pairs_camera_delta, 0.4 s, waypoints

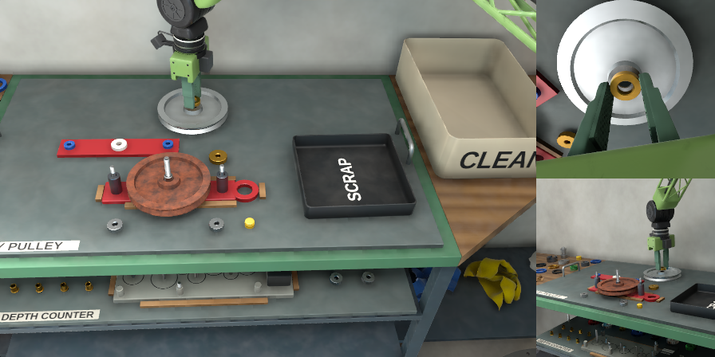R -167 -170 1236, -5 73 68, 23 -66 72, 32. Camera 775, 4 -73 -68

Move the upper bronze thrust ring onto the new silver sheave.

position x=+0 y=+6 z=+5 grip=+11
